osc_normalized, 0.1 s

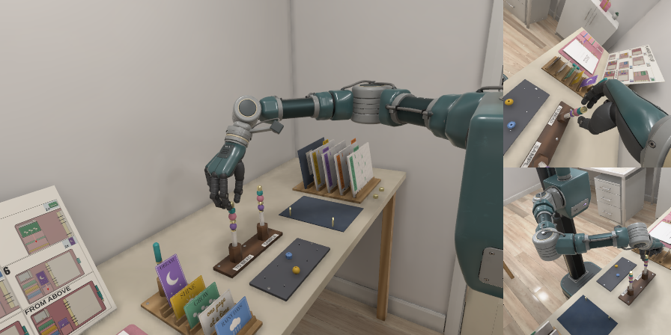R 574 -19 165, 1 0 -100, -3 100 0, 24, tips 15 27 124, 24 66 125, 6 66 125, -10 40 66, -21 39 59. Base. Camera 91 488 480, 60 -74 -32, -79 -61 -8

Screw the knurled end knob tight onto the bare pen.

[0.000, 0.000, 0.000, -0.004, 0.001, 0.322, 0.50, 0.000, 0.000, 0.000, 0.000, 0.000, 0.000, 0.000, 0.000, 0.000, 0.000, 0.000, 0.000, 0.000, 0.000, 0.000, 0.000, 0.000, 0.000]
